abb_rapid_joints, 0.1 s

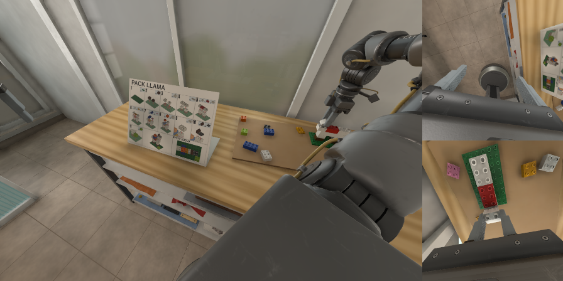R joints 18 122 -49 81 -67 34 37, 192 -782 121, 0 0 -100, -53 85 0, 31. L joints 135 -5 -147 51 -82 70 126, 608 169 302, 0 0 -100, 0 -100 0, 110. Torso joints 607. Base. Head -39 43. Camera 114 -53 488, 57 -46 -68, -63 -78 0
T_ROB_R: MoveAbsJ [17.7,122.0,-49.0,80.7,-66.9,34.5,37.2], vmax, fine, tool0;
T_ROB_R: g_MoveTo 30.8;
T_ROB_L: MoveAbsJ [134.8,-4.6,-146.7,51.2,-82.0,69.8,126.1], vmax, fine, tool0;
T_ROB_L: g_MoveTo 110.0;
Set_torso [606.8];
Set_base [0.0,0.0,0.0];
Set_head [-39.1,43.0];

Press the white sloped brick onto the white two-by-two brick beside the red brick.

T_ROB_R: MoveAbsJ [17.6,121.6,-49.0,80.5,-66.6,34.2,37.2], vmax, fine, tool0;
T_ROB_R: g_MoveTo 0.0;
T_ROB_L: MoveAbsJ [134.8,-4.7,-146.8,51.1,-81.9,69.8,126.1], vmax, fine, tool0;
Set_head [-39.0,43.0];
